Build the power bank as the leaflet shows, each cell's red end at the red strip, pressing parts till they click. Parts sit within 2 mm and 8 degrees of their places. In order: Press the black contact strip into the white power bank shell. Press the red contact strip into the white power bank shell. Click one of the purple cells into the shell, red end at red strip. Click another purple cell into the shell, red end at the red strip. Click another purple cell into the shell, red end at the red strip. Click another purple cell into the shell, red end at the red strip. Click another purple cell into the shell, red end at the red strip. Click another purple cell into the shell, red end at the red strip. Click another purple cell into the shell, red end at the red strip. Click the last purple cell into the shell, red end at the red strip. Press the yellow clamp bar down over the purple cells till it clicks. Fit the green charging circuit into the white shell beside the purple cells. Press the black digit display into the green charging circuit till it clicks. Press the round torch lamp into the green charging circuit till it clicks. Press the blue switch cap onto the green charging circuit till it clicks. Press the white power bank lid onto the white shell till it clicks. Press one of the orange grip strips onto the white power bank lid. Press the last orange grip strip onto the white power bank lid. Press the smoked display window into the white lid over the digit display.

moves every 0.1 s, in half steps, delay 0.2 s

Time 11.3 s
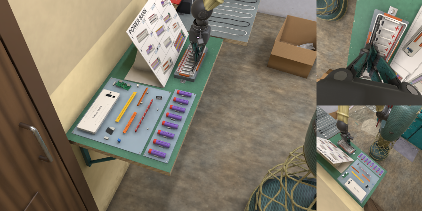C548 R543717523501600500406501535003e623569518

hold
hold
R500508496
R501514493498502501500
R500514494
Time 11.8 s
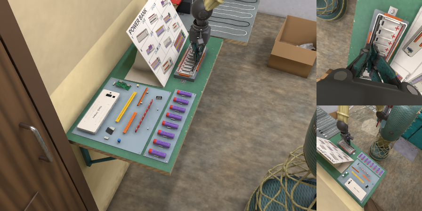C548 R543717522501600500406501535003e623569518

R501510497
R502508499
R502504499
R502504499
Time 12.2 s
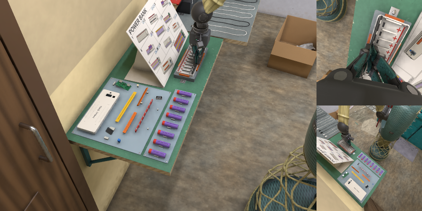C548 R543720521501600499407501536003e621570518

R501504497
R499504498
R500502500500500500510
R500500500500500500506
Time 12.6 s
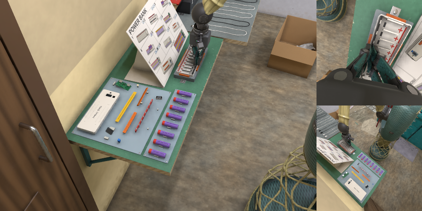C548 R543721521500600499407501536003e620571518

hold
hold
hold
hold
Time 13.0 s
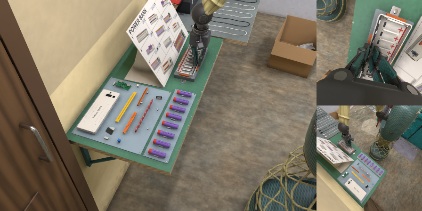C548 R543722521500600499407501536012e620571518

R500496500
R502492499
R511492495
R520494492502500499500
R516500491
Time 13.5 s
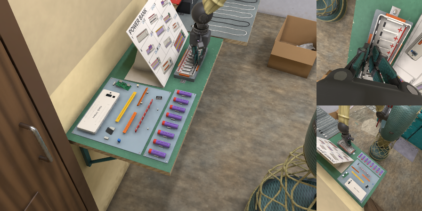C548 R543721521500600499407501536012e620570518

R505506496
R500512500
R500516500
R502516499
